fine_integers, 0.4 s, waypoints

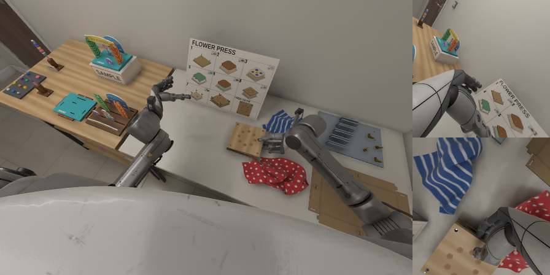R 505 -173 50, 15 80 -59, -11 -58 -81, 20, tips 16 33 134, 26 69 135, 7 70 135, -11 43 69. L 571 214 249, 74 -63 -23, -62 -77 10, 104, tips 9 10 133, 25 -112 135, 6 -113 135, -11 -113 131. Base. Camera 118 13 735, 46 9 -88, 19 -98 0
50475,-17349,5045,-21896,2061,-1024,2049,1567,3284,13386,2580,6861,13518,685,7045,13474,-1080,4344,6946,57085,21351,24930,20431,-6286,15636,10370,877,988,13310,2492,-11247,13484,646,-11253,13532,-1140,-11321,13130,0,0,0

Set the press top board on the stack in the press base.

49887,-20173,6214,-21911,2057,-1046,1946,1556,3329,13408,2575,6835,13448,675,6811,13436,-1082,4348,7014,57055,21267,24965,20422,-6290,15646,10370,877,988,13310,2492,-11247,13484,646,-11252,13532,-1140,-11321,13130,-1,7,2
